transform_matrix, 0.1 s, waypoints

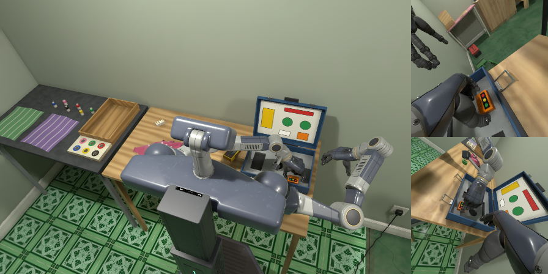R 450 -448 153, 0 0 -100, 28 96 0, 96, tips 15 -12 123, 21 106 124, 4 106 125, -13 107 122, -28 104 102. L 417 -281 43, -1 1 -100, -2 100 1, 40, tips 15 -8 124, 15 -84 125, 6 -43 74, -10 -40 65, -21 -39 60. Base. Camera -428 -274 1250, 59 32 -74, 37 -92 -10
right matrix: -0.961 0.277 0.002 0.450 0.277 0.961 -0.002 -0.448 -0.003 -0.001 -1.000 0.153; gripper: 0.096; thumb: 0.015 -0.012 0.123; index: 0.021 0.106 0.124; middle: 0.004 0.106 0.125; ring: -0.013 0.107 0.122; little: -0.028 0.104 0.102
left matrix: -1.000 -0.016 -0.008 0.417 -0.016 1.000 0.005 -0.281 0.008 0.005 -1.000 0.043; gripper: 0.040; thumb: 0.015 -0.008 0.124; index: 0.015 -0.084 0.125; middle: 0.006 -0.043 0.074; ring: -0.010 -0.040 0.065; little: -0.021 -0.039 0.060
base: 0.000 0.000 0.000

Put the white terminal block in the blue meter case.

right matrix: -0.961 0.277 0.002 0.451 0.277 0.961 -0.002 -0.449 -0.002 -0.001 -1.000 0.153
left matrix: -1.000 -0.021 -0.013 0.418 -0.021 1.000 0.004 -0.281 0.013 0.004 -1.000 0.061; ring: -0.010 -0.040 0.066
base: 0.000 0.000 -0.001
